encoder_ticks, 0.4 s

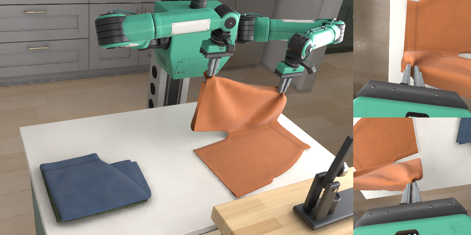R joints 115 39 -87 119 -58 98 -97, 414 -126 304, -10 0 -100, 0 -100 0, 4. L joints 104 60 -93 129 106 -94 70, 416 245 185, -9 0 -100, 0 -100 0, 10. Torso joints 563. Base. Camera 1463 -873 885, -73 44 -53, 45 89 12
3354,2493,1064,3404,1383,3159,944,4,3230,2726,989,3518,3252,979,2844,10,563,0,0,2048

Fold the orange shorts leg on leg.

3359,2496,1073,3433,1397,3153,970,5,3232,2739,995,3550,3260,978,2858,5,563,17,-2,2049
